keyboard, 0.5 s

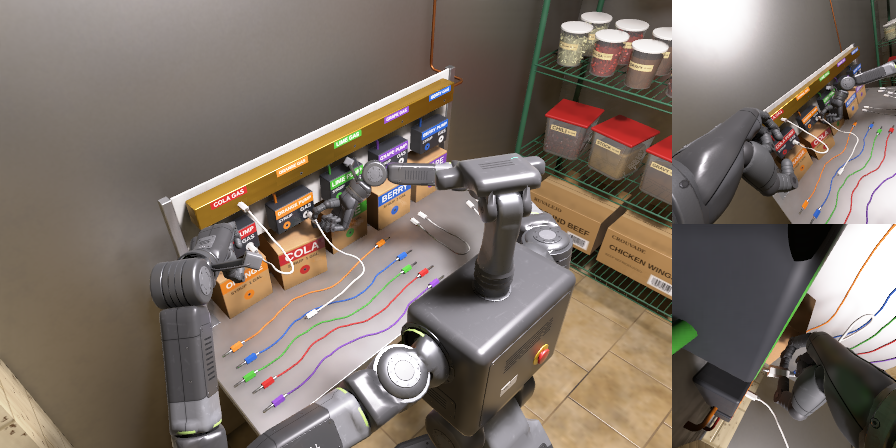R -124 890 1072, -89 2 -45, -1 100 6, 1, tips 17 34 105, 23 57 107, 7 45 62, -10 43 55, -22 42 50. L -217 645 681, 19 88 43, 14 41 -90, 18, tips 17 -24 106, 17 -70 108, 6 -44 74, -10 -40 66, -22 -40 59. Base. Camera 1103, -4 64 77, 100 6 0

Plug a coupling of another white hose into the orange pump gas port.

R> d24 s28 x1 thumb 0 -7 4 index -2 6 5
